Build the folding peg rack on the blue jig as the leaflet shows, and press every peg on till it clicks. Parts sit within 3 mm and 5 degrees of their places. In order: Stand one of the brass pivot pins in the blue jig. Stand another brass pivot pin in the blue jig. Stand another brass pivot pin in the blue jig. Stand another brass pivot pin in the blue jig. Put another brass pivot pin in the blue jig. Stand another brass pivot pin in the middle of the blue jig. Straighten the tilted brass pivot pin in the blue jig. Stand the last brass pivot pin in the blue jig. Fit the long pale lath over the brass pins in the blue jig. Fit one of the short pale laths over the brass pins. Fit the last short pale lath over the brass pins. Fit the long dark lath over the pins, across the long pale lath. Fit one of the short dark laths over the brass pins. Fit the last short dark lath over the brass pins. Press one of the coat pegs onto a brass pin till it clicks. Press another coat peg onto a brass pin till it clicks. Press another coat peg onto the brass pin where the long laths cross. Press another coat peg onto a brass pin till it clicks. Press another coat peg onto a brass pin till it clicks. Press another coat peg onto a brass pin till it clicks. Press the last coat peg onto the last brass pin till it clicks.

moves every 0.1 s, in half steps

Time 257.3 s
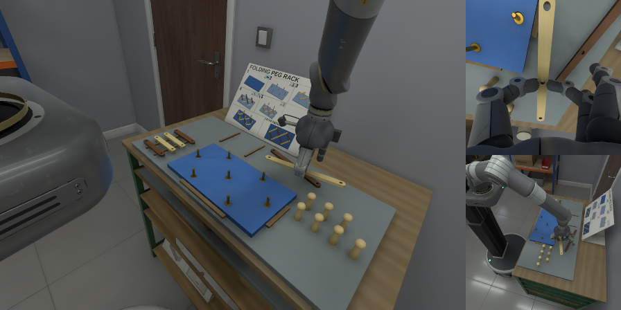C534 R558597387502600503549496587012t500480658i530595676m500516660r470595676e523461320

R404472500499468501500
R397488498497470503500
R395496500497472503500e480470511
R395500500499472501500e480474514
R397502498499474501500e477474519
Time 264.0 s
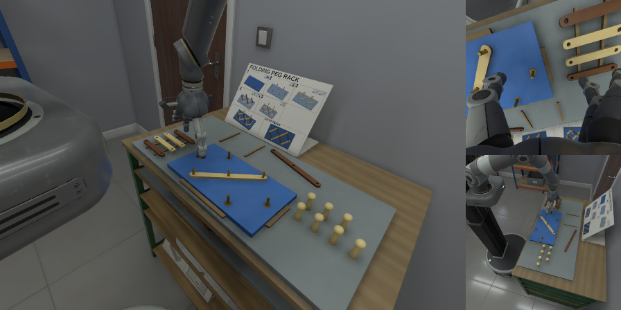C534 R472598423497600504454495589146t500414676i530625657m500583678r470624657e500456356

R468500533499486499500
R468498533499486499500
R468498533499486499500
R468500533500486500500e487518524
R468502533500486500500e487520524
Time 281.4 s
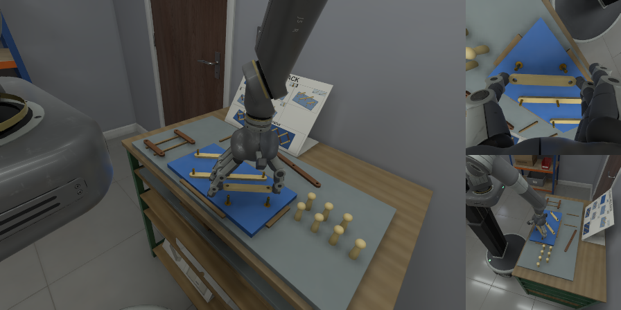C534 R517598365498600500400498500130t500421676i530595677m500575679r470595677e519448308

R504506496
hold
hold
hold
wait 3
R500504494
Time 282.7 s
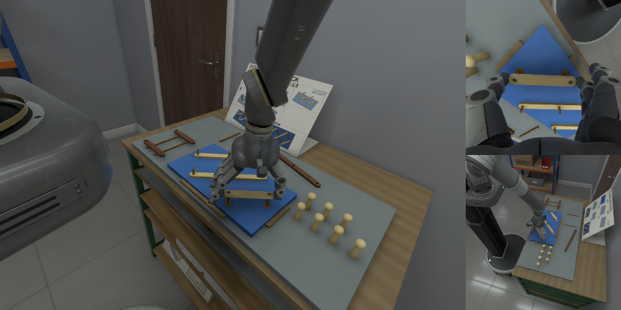C534 R517602362499600499400499501130t500421676i530595677m500575679r470595677e519449309

R500508500
R500508500
hold
hold
hold
R500506500
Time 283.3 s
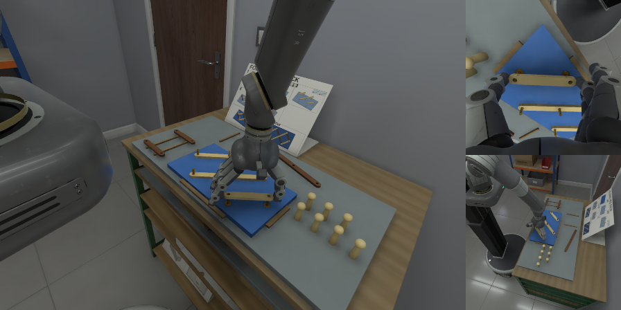C534 R518603362499600499400499501130t500421676i530595677m500575679r470595677e520450310

R500510500
R500514500
R500516500t500511502m500486502
R500514500t500504501m500495501
R500510500t500499500m500501500
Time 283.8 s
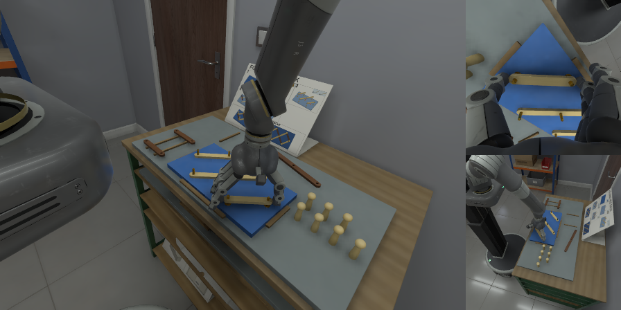C534 R518607362499600499400499501132t500421676i530595677m500576679r470595677e521453312

R500506500t500498500m500502500
Rt500497500m500503500
Rt500497501
Rt500498500i500506497m500503500r500506497
R500498500t500498500i500517491m500503500r500517491
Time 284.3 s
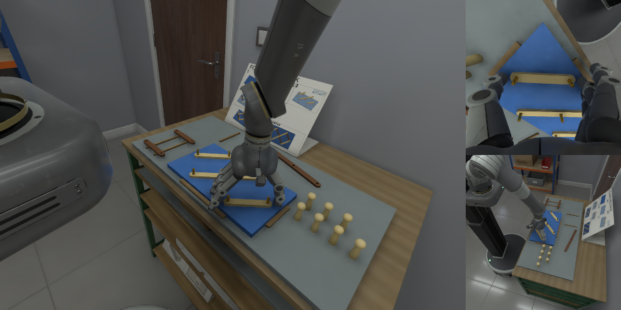C534 R518608362499600499400499501140t500417676i530598675m500581679r470598675e521453312

R500488500i500519489m500503500r500519489
R499476501t500501500i500523483m500496500r500523484
R504464507499504501500t500509500m500489500
R512458513499512501500i500510492m500489500
R521466522500522500500t500507499m500490499r500503497
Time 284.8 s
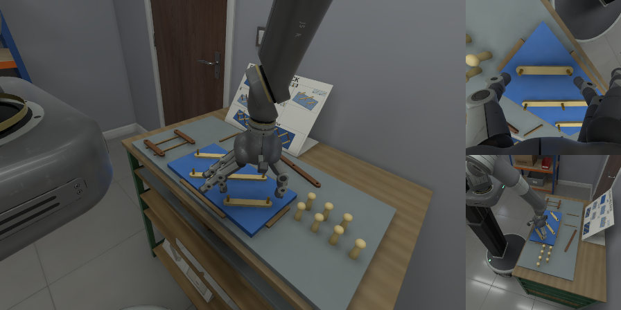C534 R519599364499600499400499507124t500424676i530625657m500571679r470624658e519449310

R525480526500530500500t500506499m500490499
R523488528500532500500t500506500m500489500e504508502
R522492526500534500500t500508500m500488500
R521494522500534500500t500509500m500487500
R519496523500534500500t500509500m500488500
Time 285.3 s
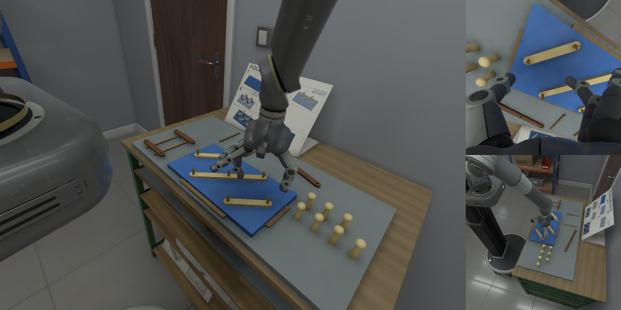C534 R525596370498600499407499536100t500432676i530625657m500555678r470624657e519449311

R519498523500536500500t500509500m500488495
R522500523500534500500t500509500m500488490
R522500523503534500500t500509500m500486484
R522500523503534500500t500510500m500488487
R522500523500534500500t500510499m500490492
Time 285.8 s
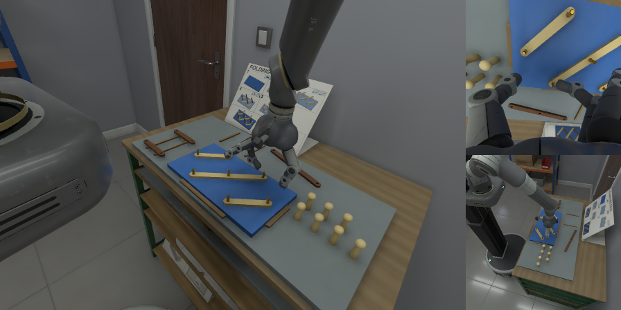C534 R531596377498600501424498565066t500445676i530625657m500534662r470624657e520452314

R520500525500534500500t500511493m500491498
R520500525500534500500t500512488e504510513
R522498523500534500500t500512484m500495500e504512513
R520498525501534499500t500512488m500495500e501510516
R522500526501534499500t500509493m500496500
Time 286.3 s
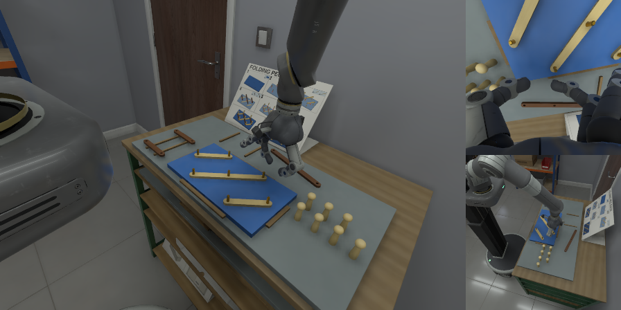C534 R538596385498600502453498588034t500466659i530625657m500523660r470624657e520454318

R522500526500534500500t500507498m500497500
R522500523500534500500t500505500
R522500523501534499500t500505501
R520500525501534499500t500502500m500499499
R520500525500534500500t500504499i500498501m500495498r500497502
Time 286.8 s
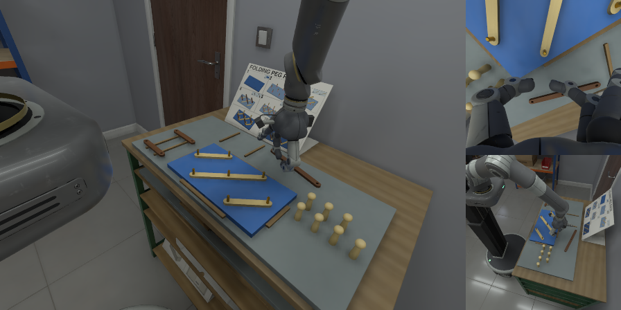C534 R544596392499600502486497599025t500472658i530625657m500520660r470624657e520457324

R522500523500534500500t500502500i500500499m500499500r500501500
R522500523501534499500t500503499i500498501m500496499r500499501
R520500525501534499500t500503500i500502499m500502501r500502499
R520498525501534499500t500503500
R520500525500534500500m500503501e499514517
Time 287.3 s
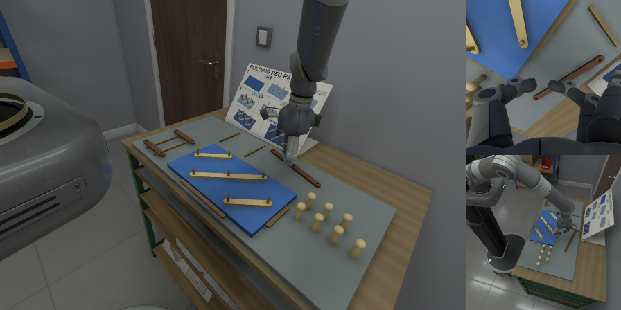C534 R550596399500600503520497598020t500476658i530625656m500519660r470625657e519460330

R520500525500534500500e501516516
R520502525501534499500
R518504522501534499500
R519504520501534499500
R519504520500534500500
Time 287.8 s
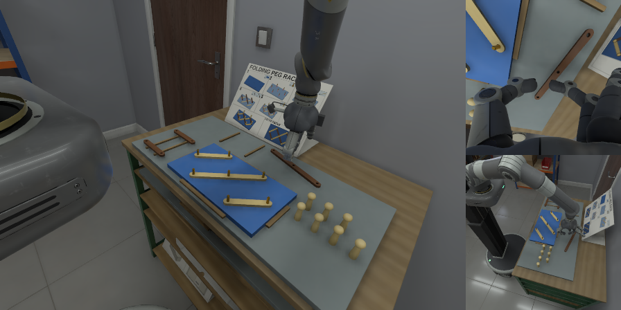C534 R555597405501600503551497586020t500477658i530624657m500520660r470625657e519464335

R516506520500534500500
R515508519500534497500
R516510517500534497500
R516514517500534500500
R518520519500532500500
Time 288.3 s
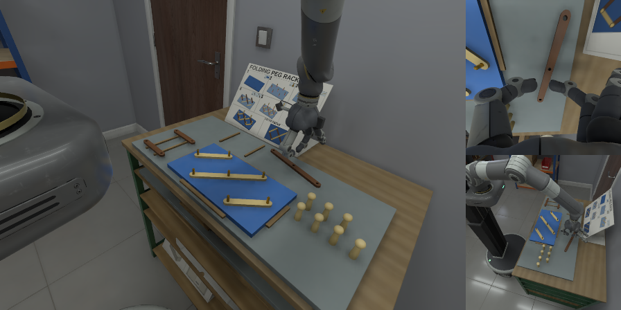C534 R560600410502600502577497564020t500477658i530624657m500520660r470625657e518470342

R516528520501528499500
R512536516501524499500
R507532510501514499500
R506524503501506499500
R501514501
